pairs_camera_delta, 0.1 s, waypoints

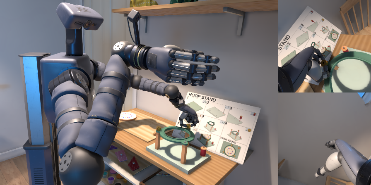R 150 -78 478, 100 4 -2, -3 33 -94, 96, tips 15 -12 123, 21 106 124, 4 106 125, -13 107 122, -28 104 102. L 263 188 1126, -4 96 27, -99 0 -17, 10, tips 18 -29 106, 18 -64 108, 6 -44 69, -10 -40 61, -21 -40 55. Base. Camera 600, 4 -96 -26

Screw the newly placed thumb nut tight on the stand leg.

R: position x=+1 y=+1 z=+0 rotation rx=+0.0 ry=+0.0 rz=+0.1 | L: position x=+1 y=+1 z=+0 rotation rx=-2.0 ry=+42.9 rz=+11.9 grip=-10 thumb thumb_x=+0 thumb_y=-8 thumb_z=-3 index index_x=+1 index_y=+10 index_z=-5 middle middle_x=+0 middle_y=+0 middle_z=-4 ring ring_x=+0 ring_y=+0 ring_z=-3 little little_x=+0 little_y=-1 little_z=-3 | base forward=+0 left=+0 turn_left=+0.0
